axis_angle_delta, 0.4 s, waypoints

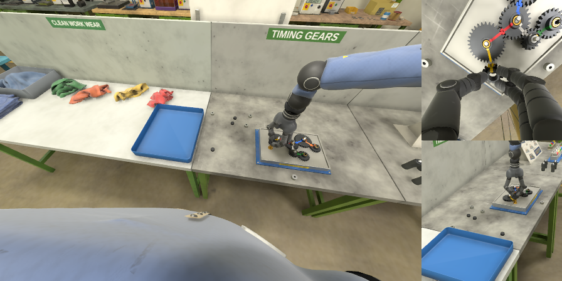R 657 -138 99, 1 -1 -100, -67 -74 0, 15, tips 0 -20 176, 15 19 177, -15 17 177. Base. Camera 125 21 707, 55 21 -81, 35 -93 0

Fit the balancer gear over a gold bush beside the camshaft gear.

position: -0.1 0.1 -0.9; rotation: -0.18 0.70 -0.69 0.6; gripper: 0.0; thumb: 0.0 2.9 -1.5; index: 0.0 -2.3 -0.9; middle: 0.0 -2.1 -0.9
